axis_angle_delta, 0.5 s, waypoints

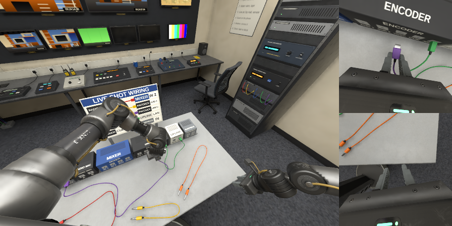R 368 -333 130, 28 25 -93, 64 -77 -1, 35. L 499 137 71, 29 17 -94, 51 -86 0, 19. Base. Camera 134 8 799, 74 7 -67, 9 -100 0

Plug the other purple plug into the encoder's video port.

right position: 0.0 0.0 0.0
left position: 0.8 0.4 -0.7; rotation: 0.12 -0.29 -0.95 0.6; gripper: 0.0
base: 0.0 0.0 0.0
